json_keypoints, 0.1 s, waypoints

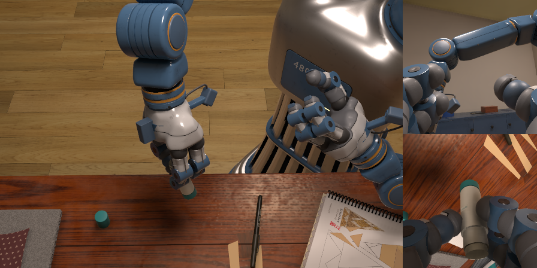R 639 38 944, 15 32 -93, 6 94 33, 10, tips 0 -17 116, 16 14 117, -17 17 118. L 450 133 1034, 32 -70 64, -91 -42 0, 41, tips 0 33 116, 15 -31 117, -15 -31 117. Camera 868 327 1501, -43 -44 -79, -72 70 0
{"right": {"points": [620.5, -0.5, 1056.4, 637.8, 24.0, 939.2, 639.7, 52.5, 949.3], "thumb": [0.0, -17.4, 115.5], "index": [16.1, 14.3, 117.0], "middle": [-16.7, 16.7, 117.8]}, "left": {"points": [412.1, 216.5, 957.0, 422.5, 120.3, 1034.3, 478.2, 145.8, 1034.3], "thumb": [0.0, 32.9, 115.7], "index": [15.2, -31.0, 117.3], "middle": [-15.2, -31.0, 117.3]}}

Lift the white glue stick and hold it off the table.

{"right": {"points": [598.2, -17.6, 1094.4, 604.4, 32.0, 984.8, 606.1, 49.3, 994.6], "thumb": [0.0, -12.4, 113.4], "index": [13.3, 11.2, 115.0], "middle": [-12.7, 9.8, 115.0]}, "left": {"points": [411.4, 216.7, 956.7, 421.7, 120.4, 1033.9, 477.7, 146.1, 1034.0], "thumb": [0.0, 33.0, 116.3], "index": [15.2, -31.9, 117.9], "middle": [-15.2, -31.9, 117.9]}}
